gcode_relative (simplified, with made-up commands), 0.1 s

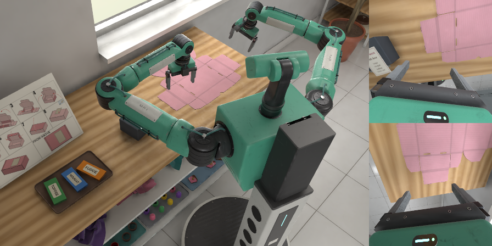R 671 -297 177, 20 6 -98, 87 45 21, 110. L 520 112 167, 0 0 -100, 0 -100 0, 110. Base. Camera -606 701 1293, 59 -33 -74, -43 -90 5

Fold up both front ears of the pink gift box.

T1 G91 G1 X-6.8 Y-4.3 Z-0.2 A-0.7 B2.5 C-1.3 S110.0
